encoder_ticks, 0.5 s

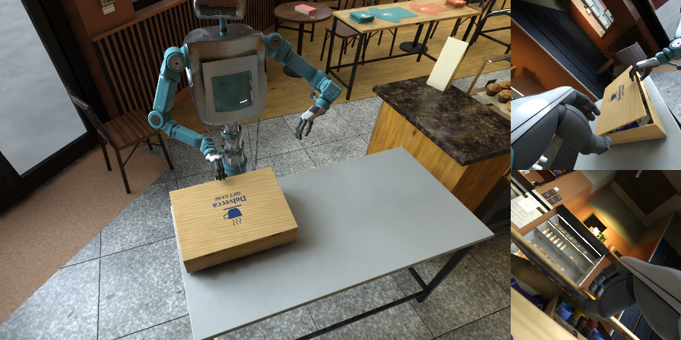R joints 8 31 -52 98 -82 -52 110, 479 -164 159, 83 0 -56, 56 0 83, 16, tips 15 31 124, 21 62 125, 4 62 125. L joints 42 45 -24 97 88 -69 -36, 507 208 332, 14 -27 -95, -45 84 -31, 45, tips 15 -17 124, 21 -77 125, 4 -77 125. Torso joints 420. Base. Camera 1446 -306 1162, -68 21 -70, 31 95 -2
2138,2398,1454,3160,1111,1459,3299,16,15,31,124,21,62,125,4,62,125,2529,2556,1770,3156,3054,1259,1639,45,15,-17,124,21,-77,125,4,-77,125,420,0,0,2048

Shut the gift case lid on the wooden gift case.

2140,2370,1421,3054,990,1408,3426,13,16,34,123,21,61,125,4,63,126,2528,2556,1770,3156,3054,1259,1640,45,15,-17,124,21,-77,125,4,-77,125,420,0,0,2048
